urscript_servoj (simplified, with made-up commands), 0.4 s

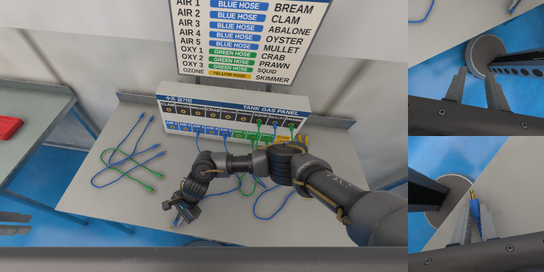R joints 50 -1 -100 80 -56 -13 31, 274 100 26, -33 35 -88, 76 65 -2, 15. L joints 16 108 -70 119 -22 25 57, 221 492 236, 9 -54 -84, -75 -59 30, 30. Torso joints 924. Base. Head 0 54. Camera 122 2 790, 58 0 -81, 0 -100 0
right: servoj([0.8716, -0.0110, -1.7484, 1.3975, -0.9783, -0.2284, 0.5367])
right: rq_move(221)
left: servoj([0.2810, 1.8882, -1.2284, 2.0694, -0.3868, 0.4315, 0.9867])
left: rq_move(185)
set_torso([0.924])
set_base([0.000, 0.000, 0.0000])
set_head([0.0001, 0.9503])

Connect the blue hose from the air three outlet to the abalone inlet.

right: servoj([0.8586, 0.1768, -1.5912, 1.7000, -0.9956, -0.4430, 0.9844])
right: rq_move(254)
left: servoj([0.2805, 1.8872, -1.2295, 2.0655, -0.3861, 0.4347, 0.9847])
set_base([0.000, 0.000, -0.0001])
set_head([-0.0024, 0.9522])
